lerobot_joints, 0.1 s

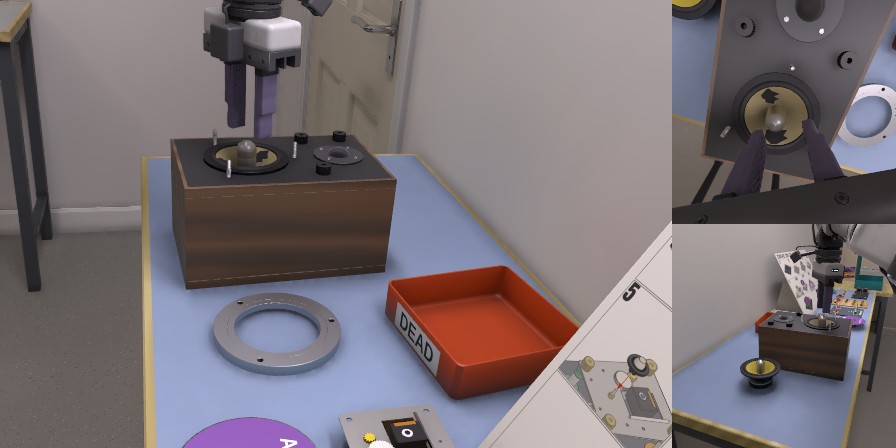R joints -35 104 75 110 72 99 85, 649 -170 177, 1 0 -100, 28 -96 1, 36. Torso joints 596. Base. Camera 323 -873 433, 49 75 -44, 86 -51 8
{"j1.pos": -35.0, "j2.pos": 103.9, "j3.pos": 74.7, "j4.pos": 110.1, "j5.pos": 71.8, "j6.pos": 98.8, "j7.pos": 85.2, "grip.pos": 33, "t1.pos": 596.1, "forward.pos": 0.0, "left.pos": 0.0, "turn_left.pos": 0.0}

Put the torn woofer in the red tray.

{"j1.pos": -36.1, "j2.pos": 103.7, "j3.pos": 74.5, "j4.pos": 110.5, "j5.pos": 71.9, "j6.pos": 99.1, "j7.pos": 85.9, "grip.pos": 33, "t1.pos": 596.1, "forward.pos": 0.0, "left.pos": 0.0, "turn_left.pos": 0.0}
